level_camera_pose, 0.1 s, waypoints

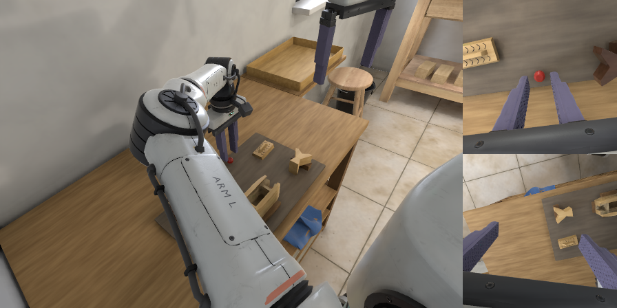R 231 273 528, 0 100 0, -89 0 -45, 128. L -45 521 536, 0 100 0, -65 0 -76, 34. Base. Camera 576, -5 70 71, 100 7 0
R558568382500600500411500455128 L489630384500600500435500424034 B500500500

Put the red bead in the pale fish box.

L489630384500600500433501425034 B501500500
